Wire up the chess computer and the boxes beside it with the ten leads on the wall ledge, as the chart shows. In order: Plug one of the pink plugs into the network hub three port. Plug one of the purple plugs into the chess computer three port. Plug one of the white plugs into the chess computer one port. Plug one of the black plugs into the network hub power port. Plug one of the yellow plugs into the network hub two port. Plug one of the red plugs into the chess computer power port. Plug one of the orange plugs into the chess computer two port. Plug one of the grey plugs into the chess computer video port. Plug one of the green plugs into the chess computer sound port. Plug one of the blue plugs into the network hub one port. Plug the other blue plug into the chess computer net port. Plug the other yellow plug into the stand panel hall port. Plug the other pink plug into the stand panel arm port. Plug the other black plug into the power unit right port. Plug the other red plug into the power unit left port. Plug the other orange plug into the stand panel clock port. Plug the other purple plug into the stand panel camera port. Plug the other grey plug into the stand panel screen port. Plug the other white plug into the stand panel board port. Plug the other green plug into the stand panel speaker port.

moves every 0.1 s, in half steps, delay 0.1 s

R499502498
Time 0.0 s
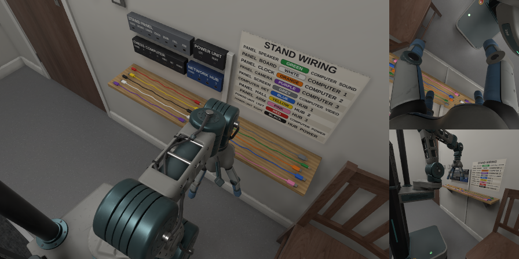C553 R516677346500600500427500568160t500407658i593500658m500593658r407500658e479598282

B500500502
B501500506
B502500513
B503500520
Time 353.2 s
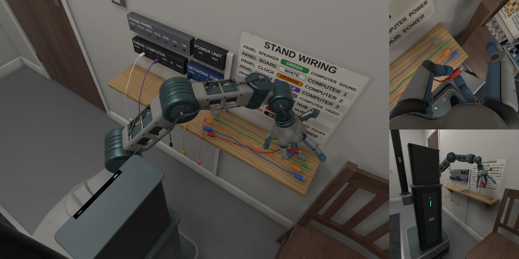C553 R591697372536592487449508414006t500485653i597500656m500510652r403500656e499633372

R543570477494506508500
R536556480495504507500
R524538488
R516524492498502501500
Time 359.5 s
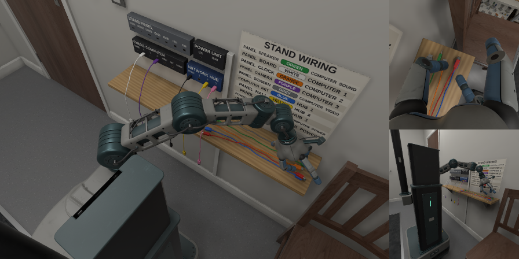C553 R597711372548586484419537454030t500469658i597500656m500518658r374500636e494641380

R481492518484540472500
R486494514485530479500
R491496511488520486500
R497498503494512492500
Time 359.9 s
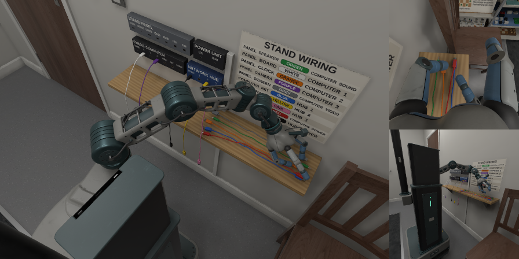C553 R593709375556575464417547469030t500469658i597500656m500518658r374500636e490644389

hold
hold
hold
Rt500504500i496500502r504500504
Rt500519500i483500507m500501503r525500519
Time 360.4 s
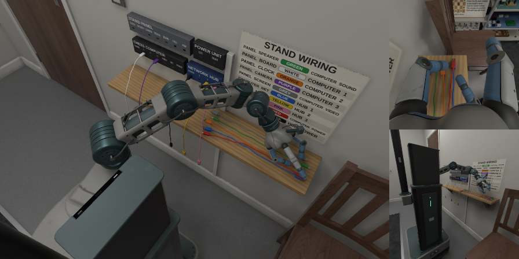C553 R593709375556572459417549472030t500469658i597500656m500518658r375500636e490646391

Rt500539495i458500512m500504507r562500531
Rt500552485i445500510m500511509r581500527
Rt500542482i449500505m500508507r572500514
Ri469500501m500502503
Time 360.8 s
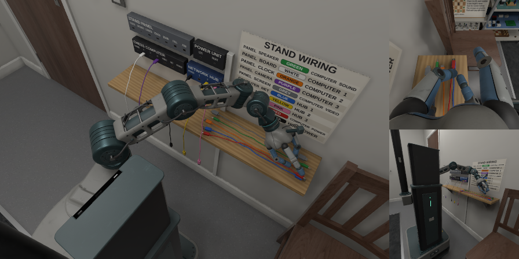C553 R593709375556572459417549472000t500507654i561500668m500523665r426500666e490646391

hold
Rt500505496i493500499m500494499r508500499
Rt500499500i491500494m500488493r511500493
Rt500492504i490500479m500487478r510500479
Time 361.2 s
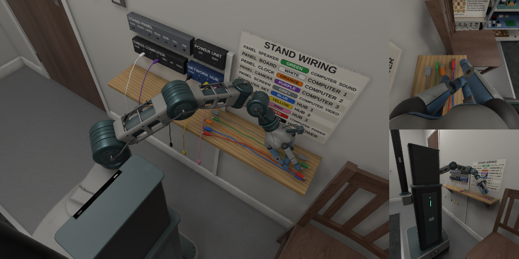C553 R593709375556572459417549472000t500521648i529500668m500533669r470500668e490646391

Rt500485507i489500462m500490465r511500463
Rt500482509i497500462m500493461r502500462
Rt500484507i503500478m500493474r497500478
Rt500493502i503500491m500499487r497500491
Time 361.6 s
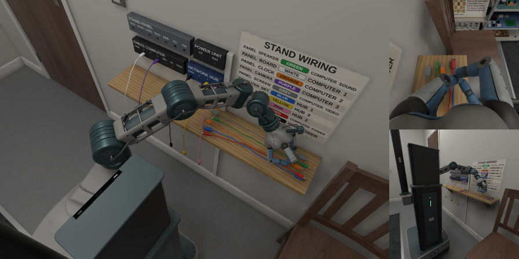C553 R593709375556572459417549472000t500510653i517500637m500525641r483500637e490646391

Rt500494502i503500497m500501496r497500497
Rt500496502i501500496m500499495r499500496
Rt500491501m500496502r505500502
Rt500491501m500496502r505500502
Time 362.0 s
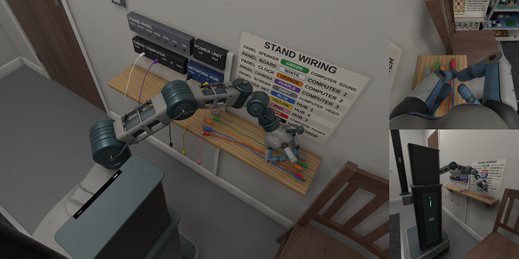C553 R593709375556572459417549472004t500500657i521500627m500523627r479500627e490646391

Rt500491500m500496502r505500502
Rt500492500m500495502r505500502
Rm500495502r505500501
Rm500495502r505500501
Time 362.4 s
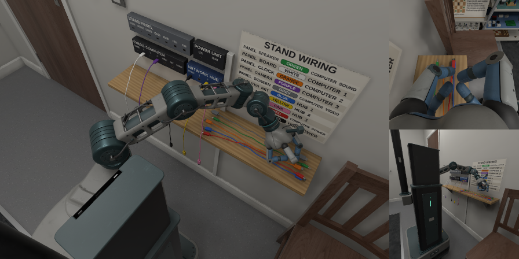C553 R593709375556572459417549472010t500488657i521500625m500517630r486500629e490646391

Rm500495501r505500501
Rm500495501r505500501
Rm500495501r505500501
Rm500495501r505500501
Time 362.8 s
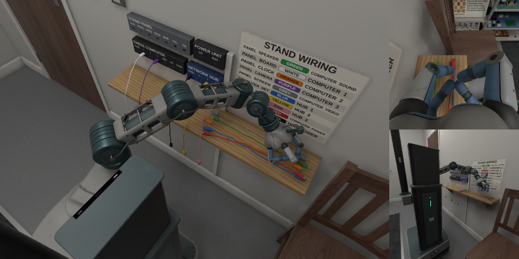C553 R593709375556572459417549472007t500486657i521500625m500512633r491500631e490646391

Rm500495501r506500501
Rm500494501r506500501
Rm500494501r505500501
Rm500494501r504500502
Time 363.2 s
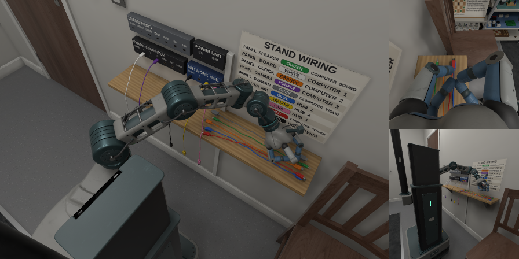C553 R593709375556572459417549472006t500486657i521500625m500512638r492500637e490646391

Rm500494501r503500502
Rm500495501r502500502
Rm500496501r501500503
Rm500498502r500500503
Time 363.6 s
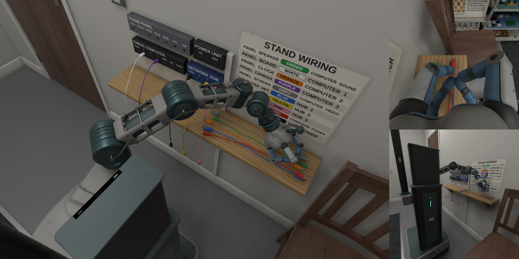C553 R593709375556572459417549472006t500486657i521500625m500512644r491500643e490646391

Rm500498502r499500503
Rm500499502r498500503
Rm500500503r498500503
Rm500501503r498500503
Rm500502503r498500503
Rm500503503r498500503
Rm500503503r497500503
Rm500503503r497500503
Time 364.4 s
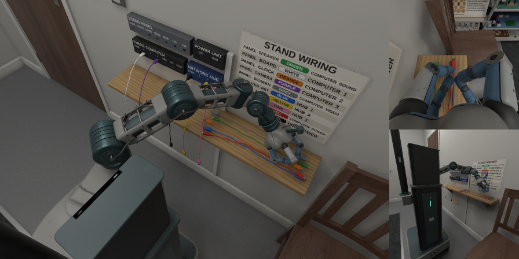C553 R593709375556572459417549472010t500486657i521500625m500515652r485500651e490646391

R502504499499500498500m500503503r497500503
R507514496497500497500m500503503r497500503
R513526494494502492500m500504503r497500503
R519538489493504488500m500504503r497500503
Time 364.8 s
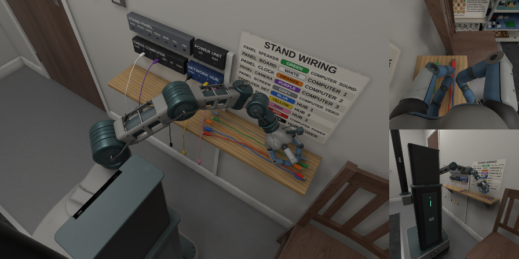C553 R595712374558570457419551472014t500486657i521500625m500520655r482500654e492649392

R518540490493504488500r496500503
R516530492492504491500
R510518497495502494500
hold
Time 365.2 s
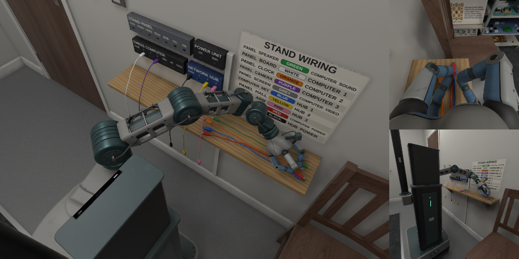C553 R598719372561563453421554471017t500486657i521500625m500522657r478500657e495656393

hold
R500500500
hold
hold
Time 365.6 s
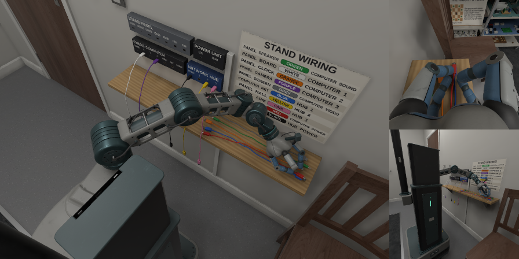C553 R598719372561563453421555471017t500486657i521500625m500522657r478500657e495656393

hold
R502504499
R505510496
R508516494
R509520495
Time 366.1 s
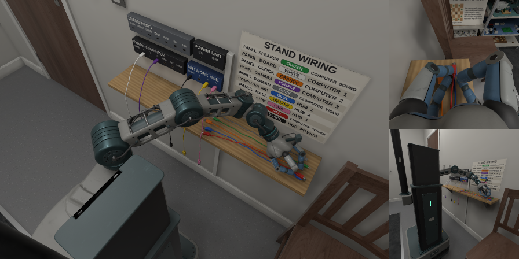C553 R599721372561563453421555471017t500486657i521500625m500522657r478500657e496657393

R507518496500502500500
R505512496
R503506497
hold
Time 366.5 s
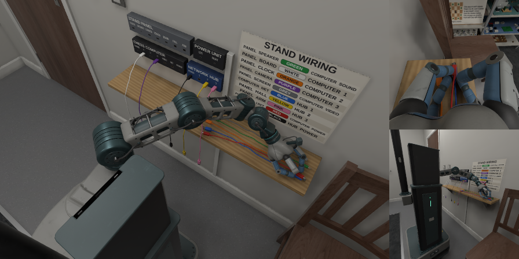C553 R600723371561563452421555472017t500486657i521500625m500522657r478500657e497660393

hold
hold
Rm500496500r504500500
hold
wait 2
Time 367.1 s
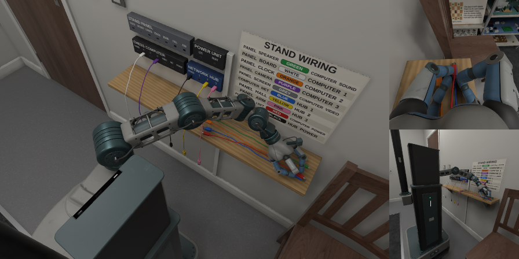C553 R601724371561563452421555472014t500486657i521500625m500520658r480500657e497660393

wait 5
R500502500
R500504500
R500504500
hold
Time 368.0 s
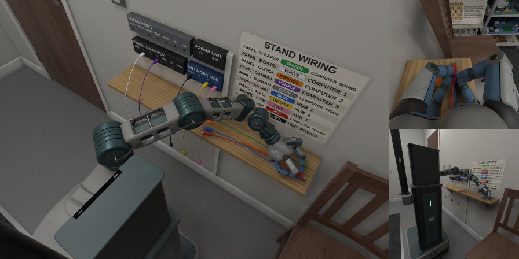C553 R601724371561563452421555472013t500486657i521500625m500518657r482500657e497660393

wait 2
Rm500494500r506500500
hold
Rm500494500r506500500
Rm500494500r506500500
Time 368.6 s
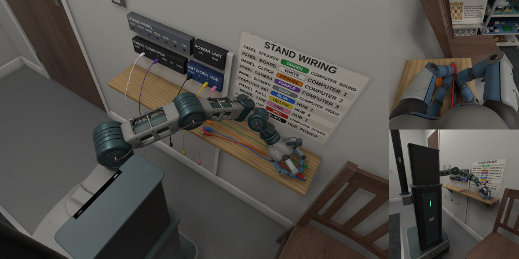C553 R601724371561563452421555472010t500486657i521500625m500515659r485500658e498660393

hold
Rm500492498r507500499
Rm500491497r509500497
hold
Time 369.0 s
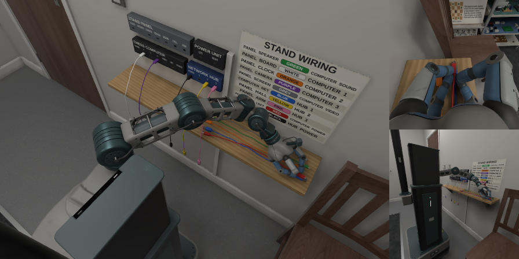C553 R600724371561563452421555472009t500486657i521500625m500514660r486500660e497660393

hold
R499486498499494498500e493476495
R499466498499488498500e481458490
R499436498499478498500
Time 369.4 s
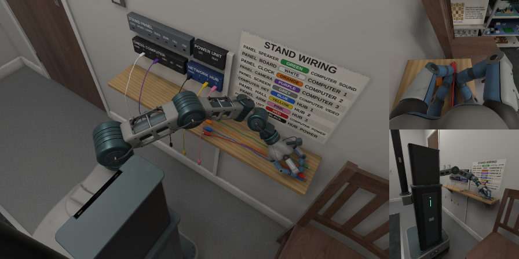C553 R600721371563562454423555468009t500486657i521500625m500514660r486500660e496656392

R497412500499470496500
R497388497499462496500
R496374498499458496500
R493370501499456496500
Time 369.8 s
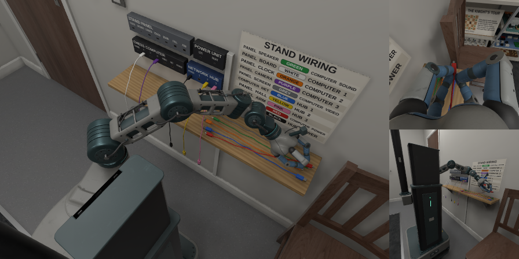C553 R600702371574560469433556451009t500486657i521500625m500514660r486500660e488643387

R485374507499456496500
R470378517501458494500
R456384526501460494500
R443392537502460496500
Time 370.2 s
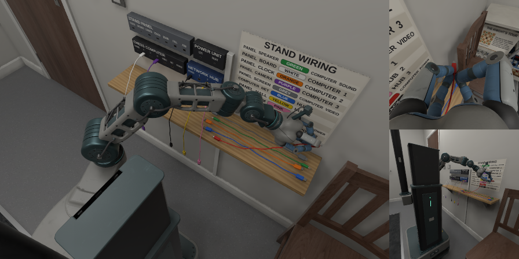C553 R594673375583556495457558431009t500486657i521500625m500514660r486500660e470623376

R433400545500460497500
R427408550500460497500
R421414555502460496500
R417420556502462496500
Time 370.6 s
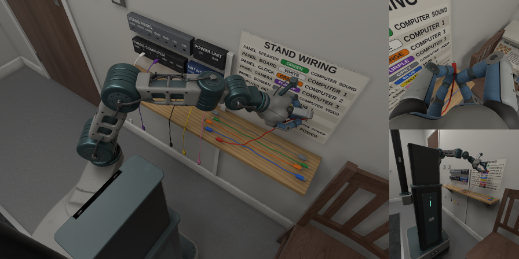C553 R579652386583553520480560422009t500486657i521500625m500514660r486500660e454614372

R414426559503462497500
R410434564503460497500
R409442566503460497500
R405450567503460497500
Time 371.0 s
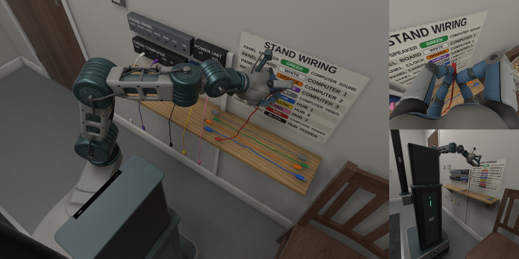C553 R560638400576550542504561421009t500486657i521500625m500514660r486500660e441609371

R406458565503460497500
R410468564503460497500
R418476561503462500500
R429484552503468500500
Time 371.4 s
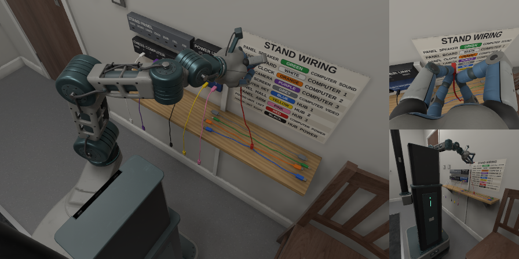C553 R542631413564547560525562425009t500486657i521500625m500514660r486500660e435608372

R442490540503474500500
R458494530503480500500
R477494519503486500500
R491482508
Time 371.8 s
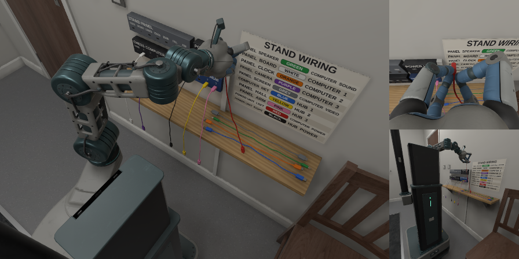C553 R530628422553545572538563432009t500486657i521500625m500514660r486500660e433608372

R494466499
R491464489
R488474479
R483486473
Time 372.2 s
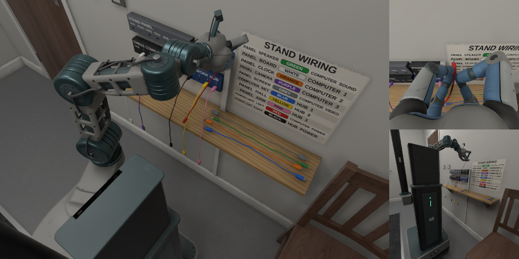C553 R528622420552545572539563433009t500486657i521500625m500514660r486500660e434608371

R477494470
R473500471
R467500473
R446500488
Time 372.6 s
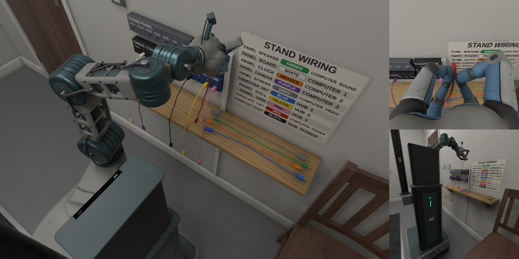C553 R522621414552545572539563433009t500486657i521500625m500514660r486500660e431607372

R421500506e432500515
R399500522e403502515
R384502532e381502511
R381512539498500501500e364502502
